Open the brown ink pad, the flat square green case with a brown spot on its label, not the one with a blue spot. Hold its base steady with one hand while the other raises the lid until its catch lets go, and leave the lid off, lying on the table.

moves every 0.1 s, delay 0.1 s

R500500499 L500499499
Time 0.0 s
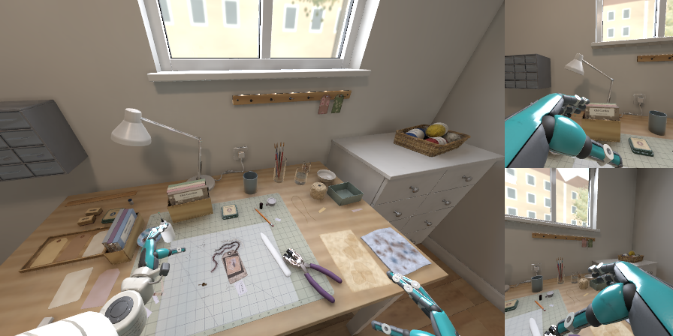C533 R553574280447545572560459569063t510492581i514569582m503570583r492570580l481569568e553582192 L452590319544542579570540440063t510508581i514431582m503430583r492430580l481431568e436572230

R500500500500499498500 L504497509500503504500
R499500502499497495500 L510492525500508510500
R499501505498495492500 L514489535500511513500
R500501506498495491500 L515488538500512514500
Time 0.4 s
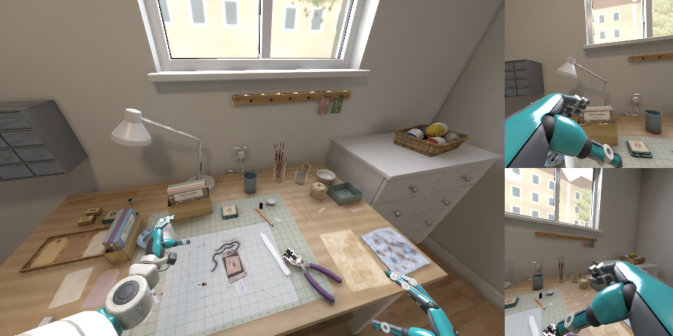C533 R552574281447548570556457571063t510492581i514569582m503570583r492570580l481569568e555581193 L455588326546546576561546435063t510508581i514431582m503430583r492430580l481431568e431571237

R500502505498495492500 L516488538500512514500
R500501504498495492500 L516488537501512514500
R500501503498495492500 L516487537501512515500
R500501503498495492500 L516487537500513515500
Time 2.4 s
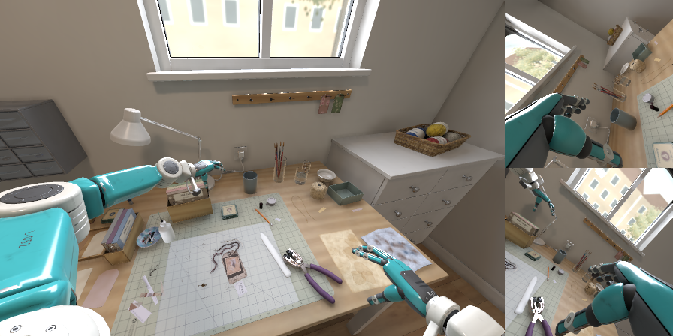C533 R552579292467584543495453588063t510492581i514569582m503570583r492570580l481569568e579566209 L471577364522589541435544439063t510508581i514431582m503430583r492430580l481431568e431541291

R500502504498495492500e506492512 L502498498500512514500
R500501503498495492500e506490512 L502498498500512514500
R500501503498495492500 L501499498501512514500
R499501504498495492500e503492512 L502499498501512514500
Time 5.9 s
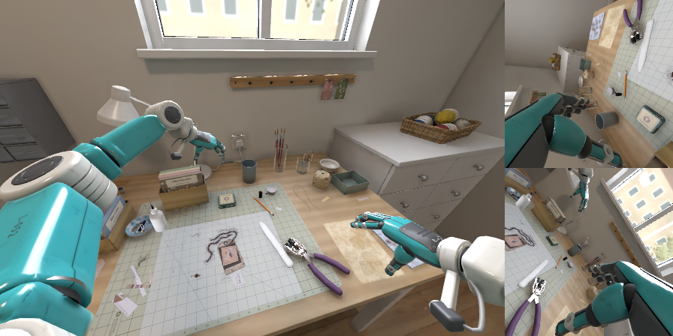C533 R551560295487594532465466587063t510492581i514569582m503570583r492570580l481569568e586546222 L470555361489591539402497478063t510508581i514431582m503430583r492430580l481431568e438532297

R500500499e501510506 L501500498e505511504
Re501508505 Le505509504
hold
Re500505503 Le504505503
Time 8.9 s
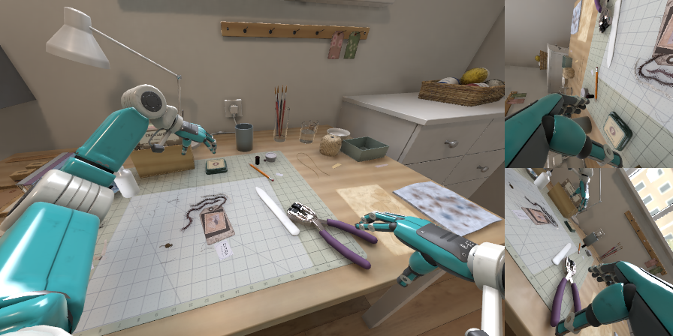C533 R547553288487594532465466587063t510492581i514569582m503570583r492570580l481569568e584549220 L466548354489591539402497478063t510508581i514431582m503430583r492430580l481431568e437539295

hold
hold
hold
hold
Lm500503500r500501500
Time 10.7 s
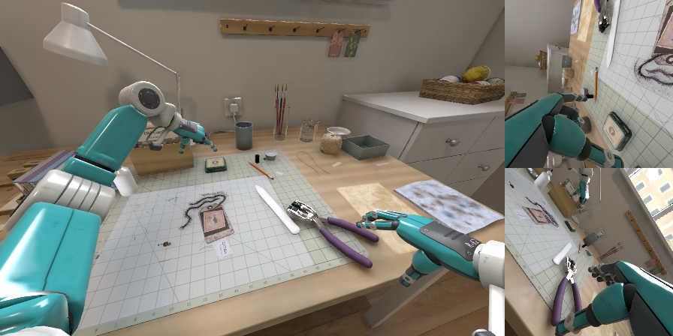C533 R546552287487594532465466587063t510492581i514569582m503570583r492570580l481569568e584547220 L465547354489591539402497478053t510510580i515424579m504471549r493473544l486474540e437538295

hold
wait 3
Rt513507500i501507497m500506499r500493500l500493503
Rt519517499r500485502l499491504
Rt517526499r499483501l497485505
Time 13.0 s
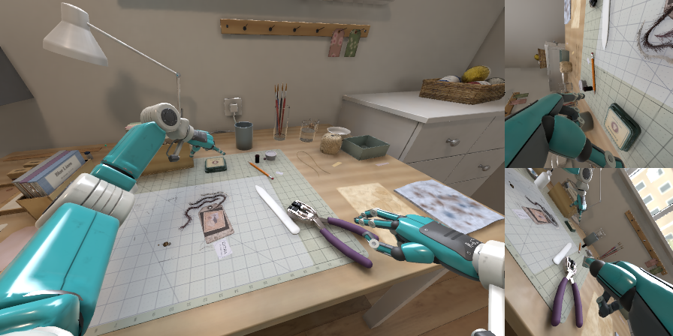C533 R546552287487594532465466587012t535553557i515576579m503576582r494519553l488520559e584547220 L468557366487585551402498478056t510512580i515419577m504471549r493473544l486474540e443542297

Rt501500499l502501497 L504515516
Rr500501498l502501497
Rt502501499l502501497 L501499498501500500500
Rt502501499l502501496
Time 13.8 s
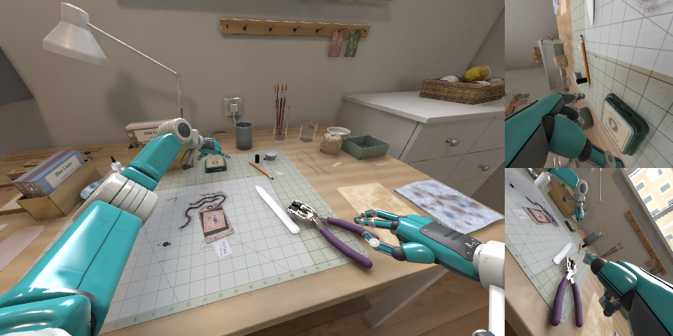C533 R546552287487594532465466587012t538554555i515576579m503576582r494521548l489521552e584547220 L469564374484579559403497478056t510512580i515419577m504471549r493473544l486474540e449544300

Rt499500500l501500496 L500523505499500500500
Rl501500496 L501518499
Rl501500496 L500510496
Rl501501496 L500503496
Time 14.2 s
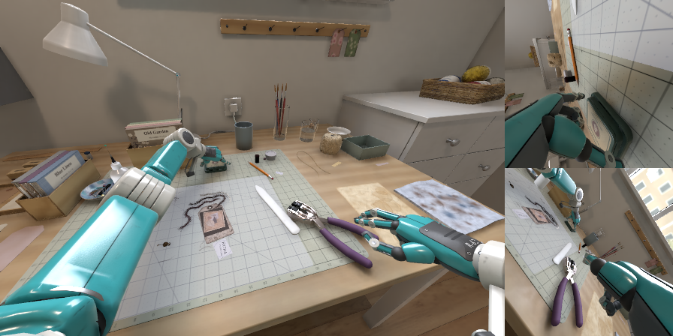C533 R546552287487594532465466587012t538554555i515576579m503576582r494521547l489521550e584547220 L469572377485580558403497478056t510512580i515419577m504471549r493473544l486474540e456543302

hold
Rl500501496
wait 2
Lt500497500i495513501l500500499
Rl501500497 Lt500493498i495516500
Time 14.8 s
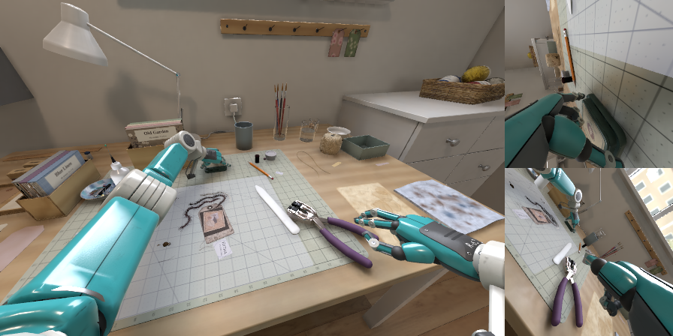C533 R546552287487594532465466587012t537554555i515576579m503576582r494522546l488522548e584547220 L469574377485580558403497478056t510512580i515419577m504471549r493473544l486474540e456543302

Lt500492497
Rt500499501 Li499507497
Lt500493502i500507502r500500499
Lt500484504i501519502m500500498r500500498l500500499
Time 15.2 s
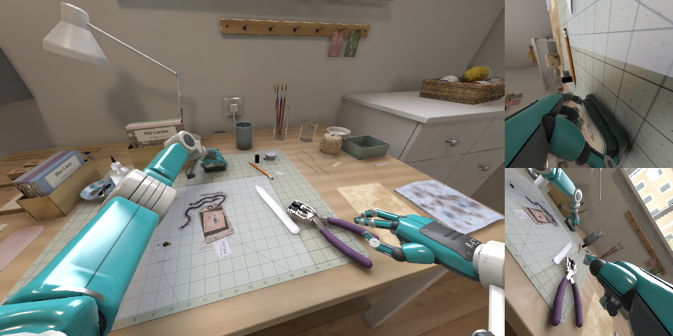C533 R546552287487594532465466587012t537554556i515576579m503576582r495521546l488522548e584547220 L469574377485580558403497478043t510505577i510433576m504471549r493473544l486474539e456543302

Lt500472502i502528499l500500498
Rt500500499 Lt501468499i502530496m500500498r500500498l501500498
Lt501467498i502529495m500500498r500500498
Lm500500498l501500498
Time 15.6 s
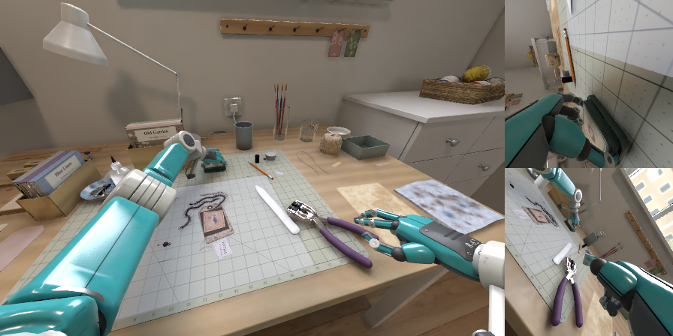C533 R546552287487594532465466587012t537553556i515576579m503576582r495521546l488522548e584547220 L469574377485580558403497478042t510505579i510435578m504471547r493474542l486474538e456543302

Lm500500498r500500498
Rt501500500 Lm500500498
hold
Li504529495m500500498r500500498l500500499
L500495496
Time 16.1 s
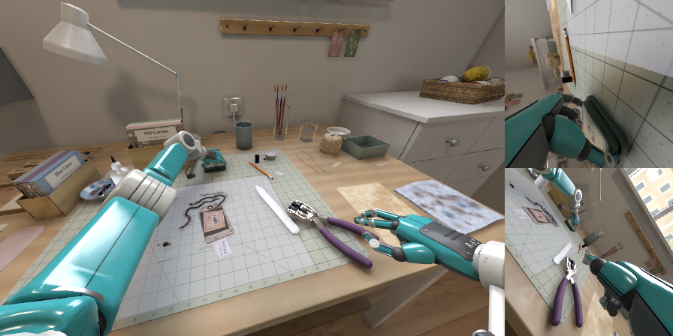C533 R546552287487594532465466587012t538553555i515576579m503576582r495521546l488522548e584547220 L469574377484580558403497478042t510505580i508435578m504471544r493474540l486474536e456543302

R496502498501499499500 L502478493
R492505498 L505463487500502500500t500468497m500500499r500499499l500499499
R491507498501499499500 L508470480500508500500
R491507498502499498500 L511487474501514500500
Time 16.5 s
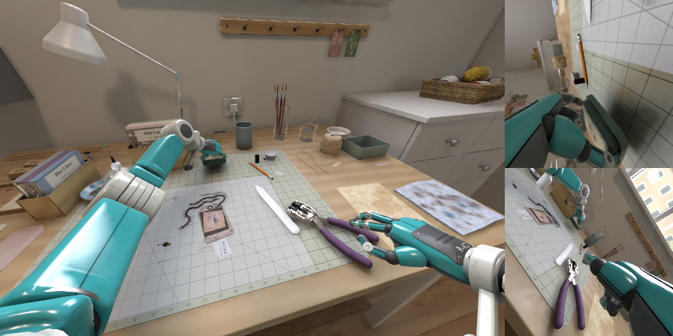C533 R545553287488594532464466587012t538553555i515576579m503576582r495521546l488522548e584548221 L470566375485580558402497479042t510505580i509435578m504471543r494474538l486474535e452543301

R491507498502499498500 L515497468501517499500
R491507498501498499500 L517499463500518500500
R492507498501498499500 L518500461500519500500
R492507498 L518500460500519500500
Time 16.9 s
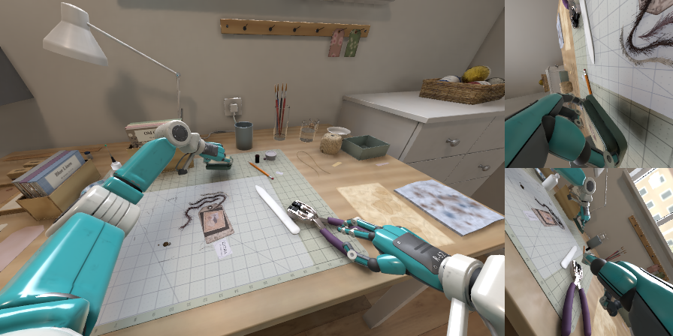C533 R541557287489593534461465585012t538553555i515576579m503576582r495521546l488522548e583550222 L477563361501580560400497505042t509505580i509435578m504471542r494473538l486473534e442547296

R491507498501499498500t499500500 L518500461500519500500e485499490
R491507498502499498500t499500501 L518500461500519499500
R491507498502499499500 L518500462500519499500
R491507498501499499500 L518500462500519500500
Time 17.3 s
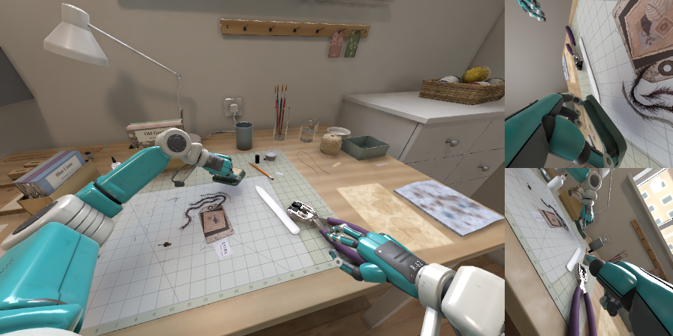C533 R537560287491593536459464584012t537553556i515576579m503576582r495521546l488522548e582553223 L485564345517580558405497532042t508505579i509435578m504471542r494473538l486473534e435547291

R492507498501499498500 L518500462500518500500
R492507498501498498500t500500499 L518500462500518499500
R491507498501498499500 L518500462500518499500
R491506498502499499500t501500499 L518500463501519500500
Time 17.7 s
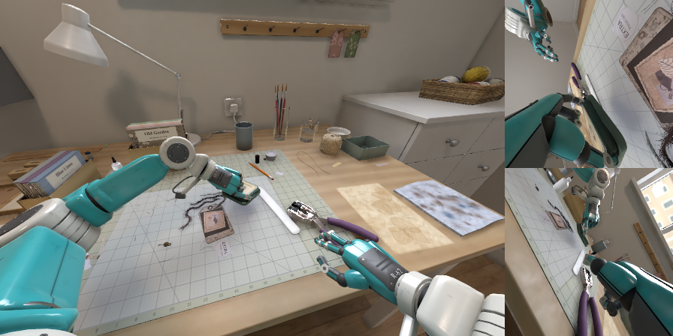C533 R533563287492593537457464583012t537554556i515576579m503576582r495521546l488522548e581555224 L493564329532580551417498556042t508505580i509435578m504471542r494473538l486473534e431547289

R491506498502499499500 L518500463501519500500
R491507498501499498500 L518500463500519500500
R491507498501499498500 L516501466500518500500
R491507498501499499500 L514503470500517500500
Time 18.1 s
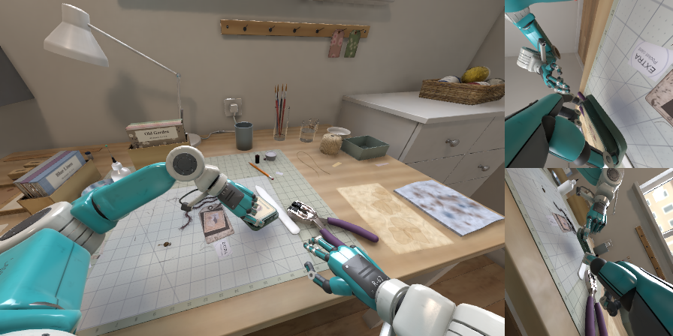C533 R530566287494592538455463581012t537554555i515576579m503576582r495521546l488522548e579558226 L500564315544580542434497575042t508505580i509435578m504471542r494473538l486473534e432549289

R492507498501498499500 L511514477500512500500
R492507498502498499500 L507525484500506500500
R491507498502499499500 L503524491
R491506498501499498500t499500500 L501515496
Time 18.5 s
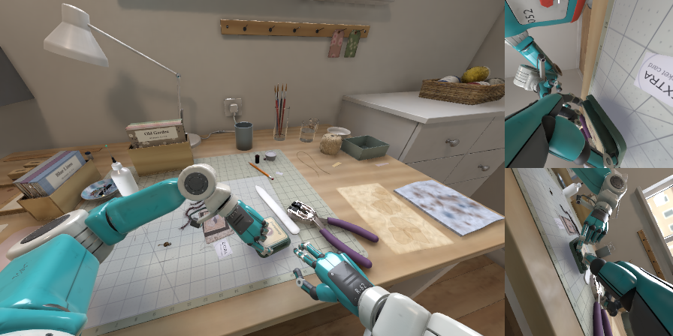C533 R526569286494592540452462579012t538553555i515576579m503576582r495521546l488522548e577561227 L505570305550580534448497585042t508505579i509435578m504471542r494473538l486473534e434553289

R495504498 L500507498t503468498m500499499r500499499
hold
R500500499
hold
hold
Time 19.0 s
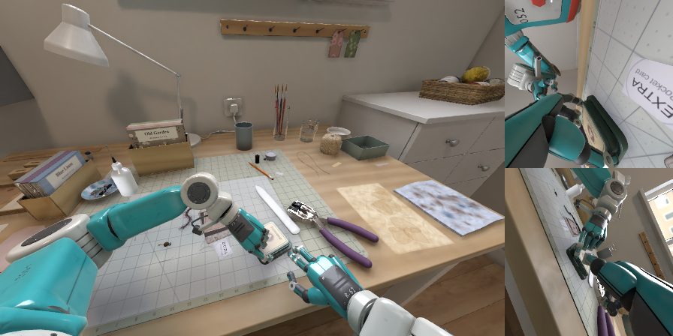C533 R524571286496591541451463579012t537553555i515576579m503576582r495521546l488522548e575563228 L505574305551579534448497585042t508505580i509435578m504470541r494472537l486473534e434554288

hold
Rt500500501 L500500500
L499500500
hold
hold
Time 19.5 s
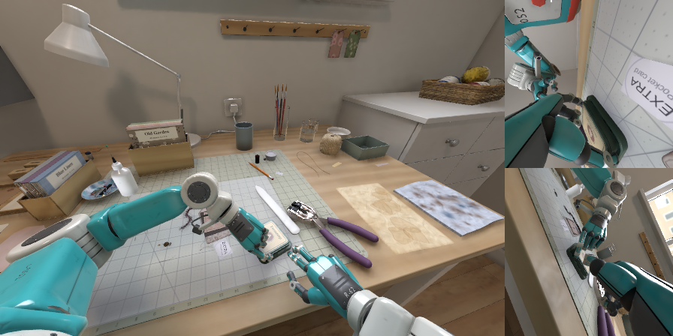C533 R524571286496591541451463579012t537554556i515576579m503576582r495521546l488522548e575563228 L505574305550580534448497585042t508505580i509435578m504470541r494472537l486473534e434554288

L500500499
Rt500500499
R496505503500501500500
R489515510500503501500t501500499
R486518512500504501500
R491514508
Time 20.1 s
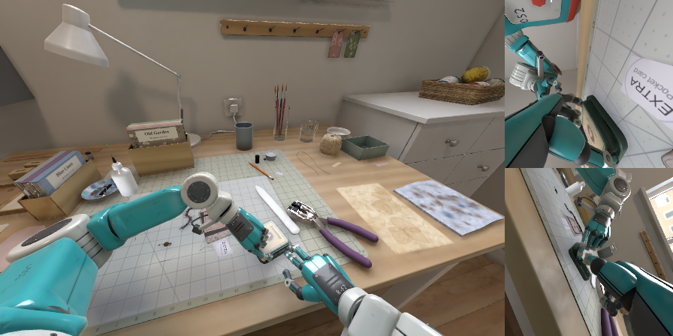C533 R522574289496591540453463580012t537554555i515576579m503576582r495521546l488522548e573565230 L505574305550580534448497585042t508505580i509435578m504470541r494472537l486473534e434554288

R497508503
R499503500
Ri501502499
Ri502503498
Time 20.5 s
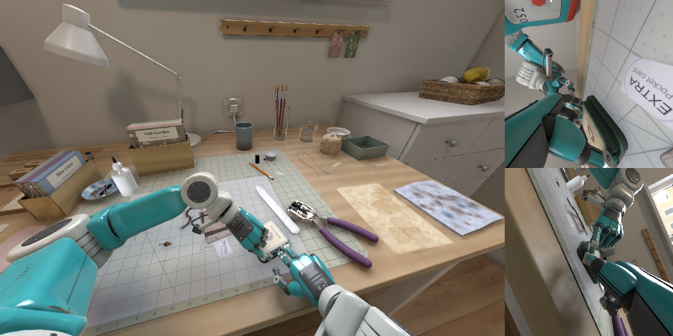C533 R520578291496591541455462581012t538554555i514576579m503576582r495521546l488522548e570568231 L505574305550579534448497585042t509505580i509435578m504470541r494472537l486473534e434554288

Ri503505497
Ri504506496 L500499498499500499500
R500501500i505506496 L500498498497500498500
Ri505506496 L500496499495500497500
Ri505506496 L500495499494500496500
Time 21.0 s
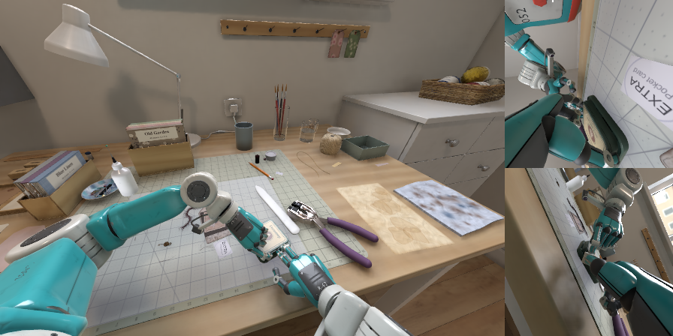C533 R520578291496591541455462581012t538554555i515576579m503576582r495521546l488522548e570568231 L505574305551580532448499585042t509505580i509436578m504470541r494472537l486473534e434554288

Ri504506496 L500494498494501496500
Rt499500501i504506496 L501493498495501497500
R500500499i501506496m500498501 L501492498t503467498i502526495l500499500
Ri498505497m500496502 L501491497501500501500
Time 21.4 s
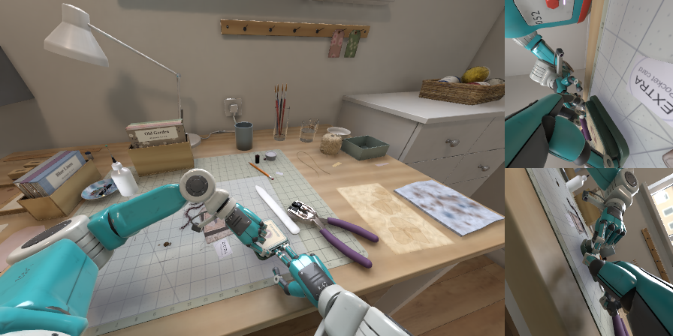C533 R520578291496591541455462581015t537554555i517579577m502578581r495521546l488522548e570568231 L505573305555579526448508585044t508508579i511438579m504470541r494472537l486473534e434555288

Rm501493503 L500489497505500503500
R500501499i499503498m501490503 L500488496507500503500t504467498i500524495
R500501499499500499500m501487504 L500490496505500502500
Rt500500499m502484503 L501494497502500501500
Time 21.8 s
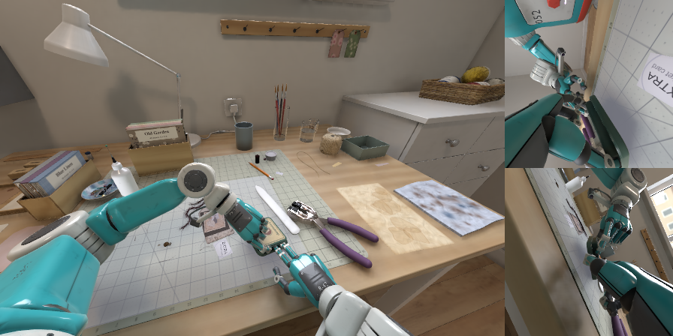C533 R520578291496591542455461580017t537554556i516583575m502579581r495521546l488522548e570568231 L505569305552580531448501585044t509508579i511439579m504470541r494472537l486472534e434553289

R500501500m501497500 Lt502467497i503527495
Rt501500499m500506498
Rm499510498 Lt499469497i505530495
L497493504
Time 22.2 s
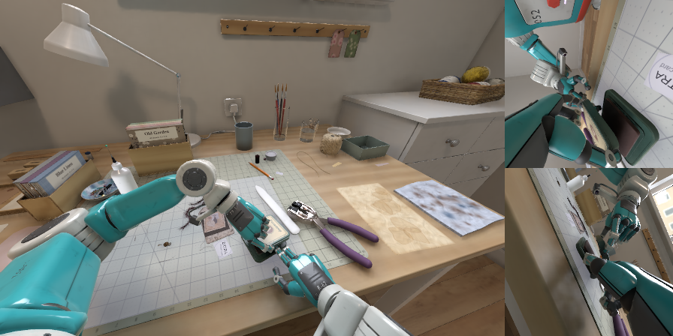C533 R520578291497591541454462581012t537554555i515584575m504567584r495521546l488522548e570568231 L505568305551580532448499585042t512505580i509435578m504470541r494472537l486472534e435552289

L492484515500501500500
L486482526501502501500
Rt500500501 L482489535501503501500
L481496539
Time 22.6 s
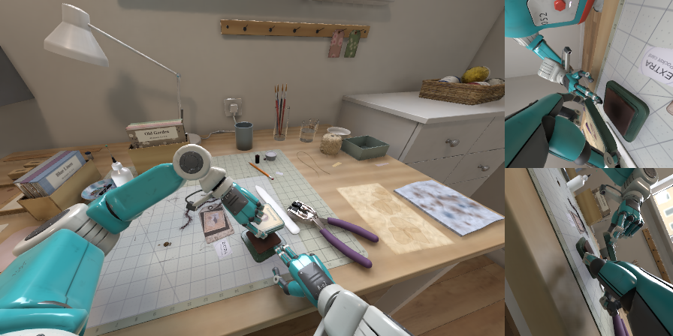C533 R520578291497591541454462581016t538554555i515584575m503575582r495521546l488522548e570568231 L502563312551580532449499586042t509505580i513435578m504470541r494472537l486472534e436551291

L480500540501502500500
Rt499500500 L484509532501502500500
L491522517t504469497i500530494
L497527505
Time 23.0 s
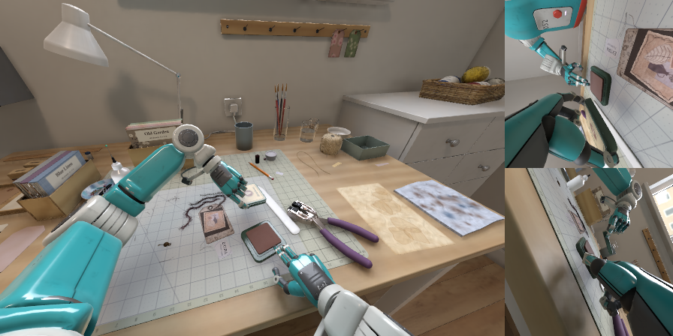C533 R520578291497591541454462581016t537554556i515584575m503575582r495521546l488522548e570568231 L494564328552580530452498588042t509505580i513435578m504470541r494472537l486472534e442551295

L499521499
L500515498
L500512498
L500509498
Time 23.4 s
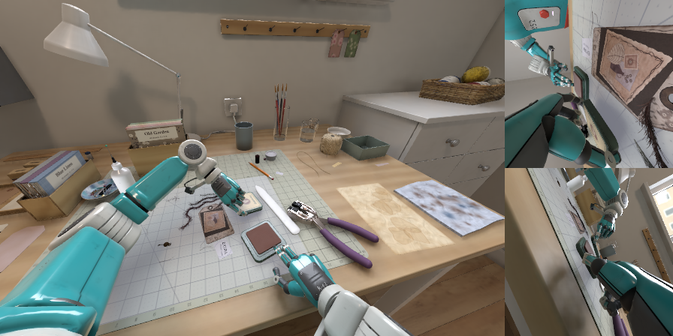C533 R520578291497591541454462581016t537554556i515584575m503575582r495521546l488522548e570568231 L494573329552580531452498588042t511505580i510436578m504470541r494472537l486472534e442554293

Rt500500501 L500504498500500501500
hold
hold
Rt500500499
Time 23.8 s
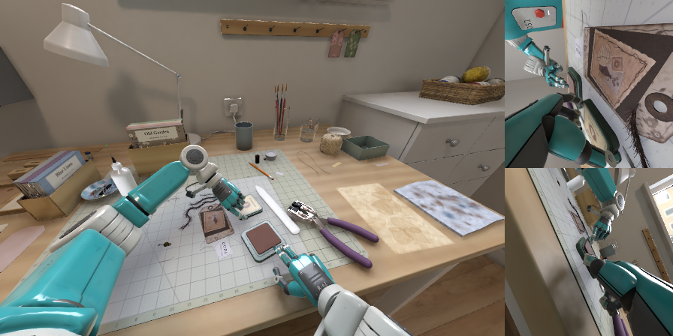C533 R520578291497591541454462581016t537554556i515584575m503575582r495521546l488522548e570568231 L494576329552580531452497588042t512505580i510436578m504470541r494472537l486472534e442555293

Lt500469497
Rt501500499
hold
hold
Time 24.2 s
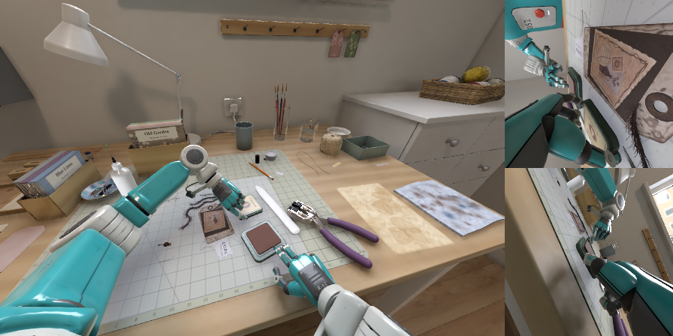C533 R520578291497591541454462581016t537554555i515584575m503575582r495521546l488522548e570568231 L494576329552580531452497588042t511505580i510436578m504470541r494472537l486472534e442555293

Lt500485502i500514501
Lt505510498i500490498
Lt507511497i502488497
Lt508511497i506488497
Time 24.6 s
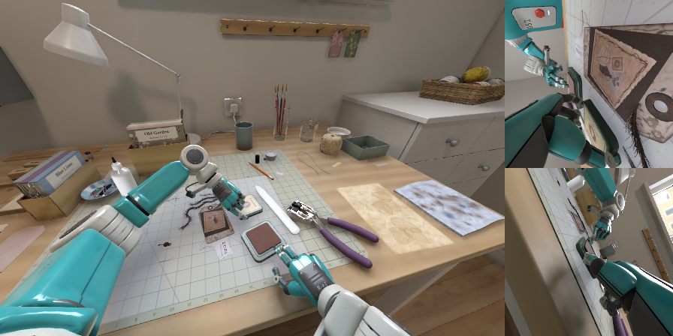C533 R520578291497591541454462581016t538554555i515584575m503575582r495521546l488522548e570568231 L494576329552580531452497588045t511507580i510434578m504470541r494472537l486472534e442555293

Lt500507498i505490497
Rt499500500 Lt495503499i503497500
Lt493500500i500500502
Li500501502
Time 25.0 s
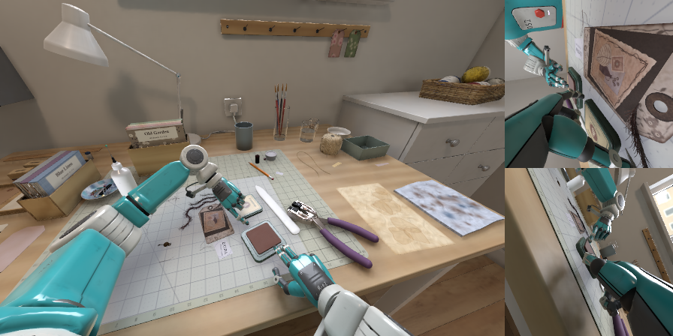C533 R520578291497591541454462581016t538554555i515584575m503575582r495521546l488522548e570568231 L494576329552580531452497588061t515516578i515420575m504470541r494472537l486472534e442555293

Li500500501
Lt499499500i501497499
hold
Li501497498
R501497498 L501497498i500497498
R506484494 L501490498t500500501
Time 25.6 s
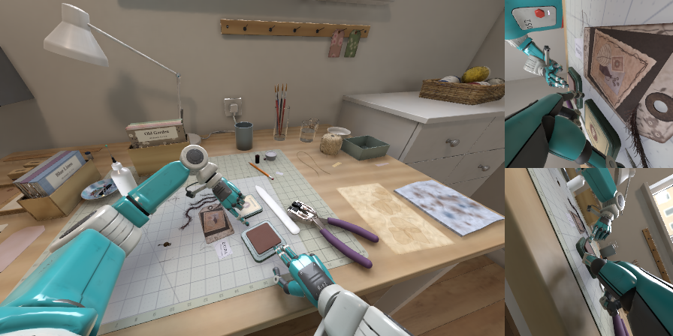C533 R520578291497591541454462581016t537554555i515584575m503575582r495521546l488522548e570568231 L494576329552580531452497588062t510516578i516418576m504470541r494472537l486472534e442555293

R514471490t500500501 L501482497i500499500e500491504
R524469491498502503500 L503477490i500499500e496491501
R532474495496503505500 L507476480500499499500
R537477498495503506500 L512486468
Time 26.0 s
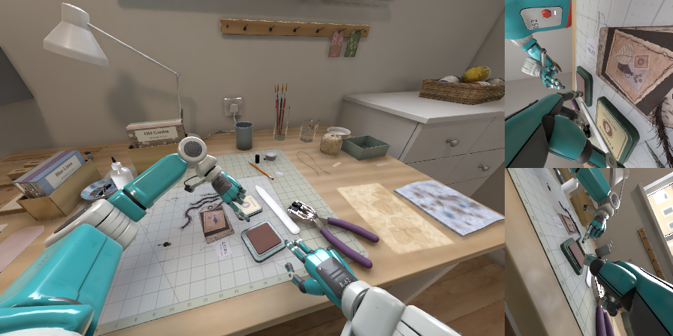C533 R524570289496591540455462581016t537554556i515584575m503575582r495521546l488522548e575562230 L494571329552580531452497588063t510516578i516416574m504470541r494472537l486472534e441552294

R538478499495503506500 L516497460501498499500
R538478498496503505500t501500499 L517502455501498499500
R535479498496503505500 L516503457
R522487498 L510502473500499499500
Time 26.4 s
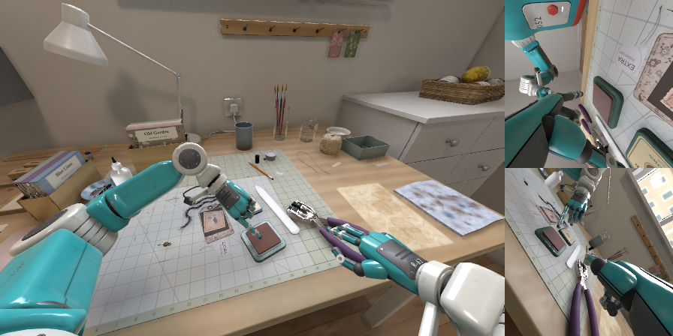C533 R541560288490594534462465586016t537554556i515584575m503575582r495521546l488522548e583552222 L500566313552579533450497586063t510515578i516415574m504470541r494472537l486472534e434551290

L504501490
L500500498
hold
R499499499
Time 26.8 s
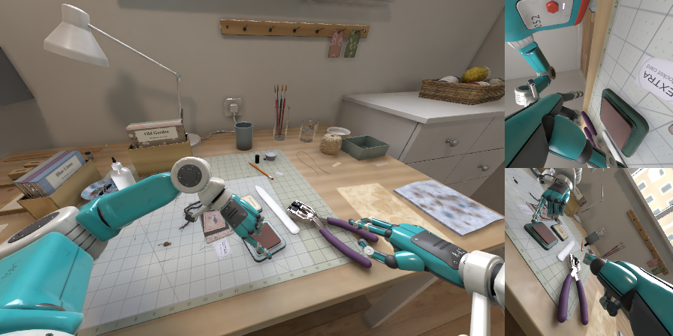C533 R547556288488594532465466587016t538554555i515584575m503575582r495521546l488522548e584549219 L503567306552579533449498586063t510515578i516415574m504470541r494472537l486472534e433551288

hold
hold
Rt499500500 L499500499
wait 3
L501511500500501500500
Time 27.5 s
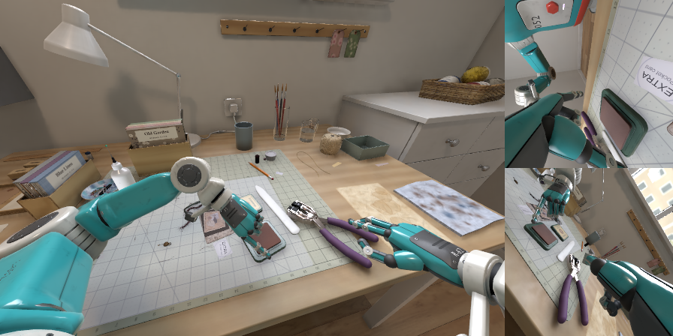C533 R546556288488594532465466587016t537554555i515584575m503575582r495521546l488522548e584549219 L503567306552579533449498586063t510515578i516415574m504470541r494472537l486472534e433551288

L502521502
R500500499 L501521501500501500500
L500516499
Rt500500501 L500509498
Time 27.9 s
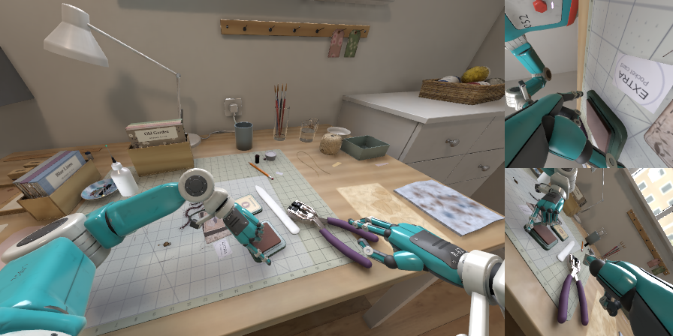C533 R546556288488594532465466587016t537554555i515584575m503575582r495521546l488522548e584549219 L503574307553579532450498587063t510515578i516415574m504470541r494472537l486472534e433553288

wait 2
L499499499
Lt500498501i497508504m500501508r500502507l500502505
Rt501500499 Lt500492501i494520503
Lt500488498
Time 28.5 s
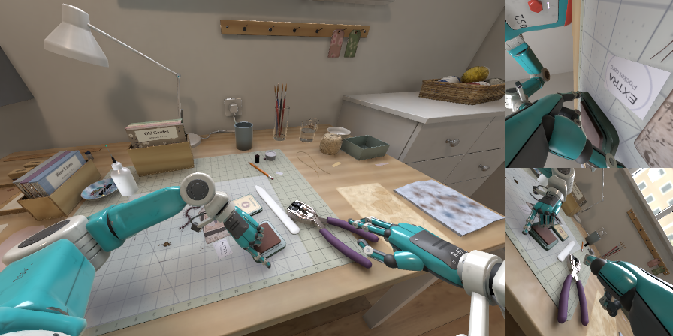C533 R546556288488594532465466587016t537554556i515584575m503575582r495521546l488522548e584549219 L503576307553579532450498587061t510515578i515417575m504471543r494473538l486473535e433554287

hold
Lt499489502i500510504
Lt499482505i502524505m500500498r500500499l501500499
Lt500471503i502535501r500500498l501500498
